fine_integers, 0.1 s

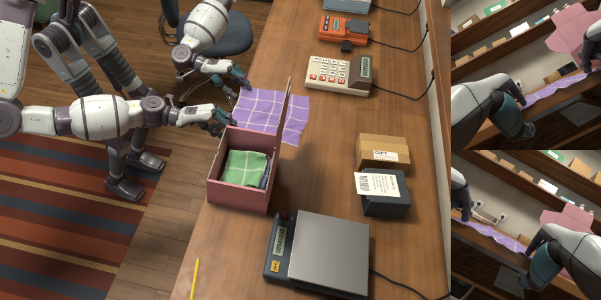R 599 -139 741, 68 23 -70, 69 13 71, 30, tips 21 23 154, 22 93 155, 9 54 93. L 560 71 741, 73 0 -69, -68 -14 -72, 31, tips 22 -23 153, 21 -94 155, 9 -54 93. Base. Camera 1004 -1024 1743, -28 60 -75, 91 42 0
59904,-13890,74149,15873,20113,9111,2997,2112,2316,15360,2155,9293,15456,870,5413,9300,56046,7055,74095,-18749,16311,-8063,3062,2153,-2299,15319,2147,-9374,15513,876,-5429,9267,0,0,0

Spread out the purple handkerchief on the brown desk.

59991,-13848,74346,15888,20128,9095,2922,2101,2327,15360,2157,9079,15428,868,5453,9226,56176,7007,74292,-18765,16323,-8045,2949,2146,-2316,15318,2161,-9195,15513,873,-5401,9207,0,-7,0
